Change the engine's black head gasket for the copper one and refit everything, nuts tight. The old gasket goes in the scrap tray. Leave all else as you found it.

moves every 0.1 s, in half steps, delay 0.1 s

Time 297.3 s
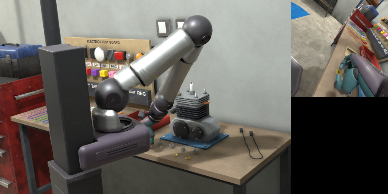C516 R482663648500600500430500571009t518529607i518562608m507544568r490541560l479540554e534543586

R499354498
R499336498
R499326498
R501322498t500502498
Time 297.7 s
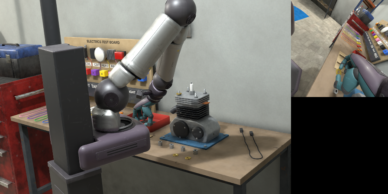C516 R482640648500600500430500571009t518529607i518562608m507544568r490541560l479540554e520525576

R512326507498498501500r500501500e360422425
R534336520498496501500t500503498m500500499r500501499e388446451
R565362543500492500500i500495497m500500498l500500499e447476487
R598398565501488502500r500501498e522510521
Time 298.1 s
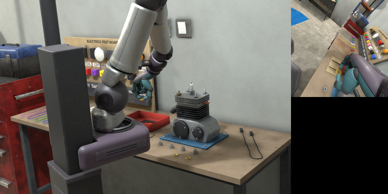C516 R485614650501600500429501570009t518530607i518562609m507544567r490541560l479540554e498511563

R625436583501484502500m500500498l500501498
R642470593499482502500i501495498
R649490595498482501500
R649500595499484498500
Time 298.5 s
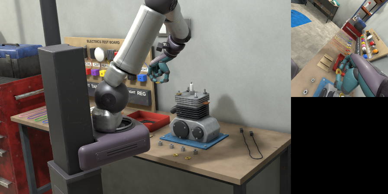C516 R504603663499600500423499564009t518530607i518562608m507544565r490542558l478541552e506515568

R642510593499484498500
R632526585499484498500
R605544567499486498500
R565558541
